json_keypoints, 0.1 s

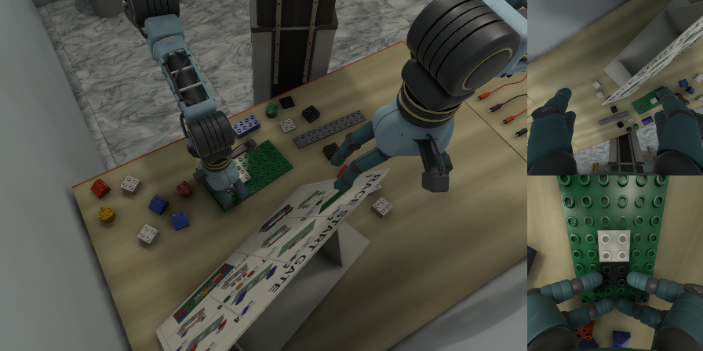R 319 -189 2, 1 1 -100, 83 55 1, 25, tips 19 -21 107, 19 20 108, -19 8 108, -19 -9 108. L 463 61 330, 0 0 -100, -2 -100 0, 112, tips 19 66 131, 19 -66 131, -19 -66 131, -19 66 131. Base. Camera 715 -125 792, -48 3 -88, 6 100 0
{"right": {"points": [318.0, -190.6, 122.2, 300.0, -201.6, 2.0, 337.8, -176.7, 2.5], "thumb": [18.6, -21.1, 107.4], "index": [18.6, 20.4, 107.5], "middle": [-18.6, 8.4, 107.7], "ring": [-18.6, -8.8, 107.7]}, "left": {"points": [463.6, 60.4, 450.1, 462.1, -5.2, 330.0, 464.2, 126.5, 330.3], "thumb": [18.6, 66.1, 131.0], "index": [18.6, -66.1, 131.0], "middle": [-18.6, -66.1, 131.0], "ring": [-18.6, 66.2, 131.0]}, "base": [0.0, 0.0, 0.000]}

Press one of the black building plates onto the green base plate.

{"right": {"points": [314.7, -189.2, 130.3, 294.8, -203.1, 9.8, 338.9, -172.6, 10.9], "thumb": [18.6, -25.8, 109.7], "index": [18.6, 25.2, 109.4], "middle": [-18.6, 23.4, 108.7], "ring": [-18.6, -23.4, 108.8]}, "left": {"points": [462.6, 60.4, 450.5, 461.2, -5.1, 330.4, 463.3, 126.5, 330.7]}}
